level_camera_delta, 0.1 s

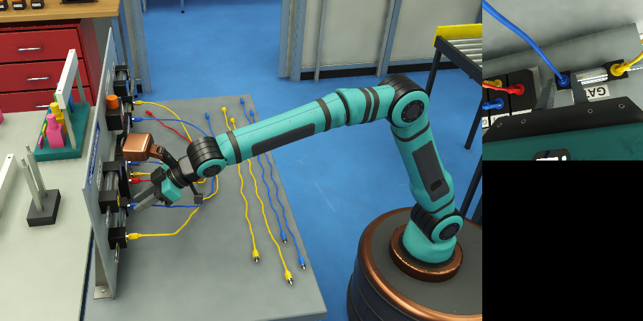R -268 829 899, -81 57 -13, 16 0 -99, 30. Camera 1803, 0 61 79, 100 0 0

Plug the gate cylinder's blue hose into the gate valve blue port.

R520489507500501500500
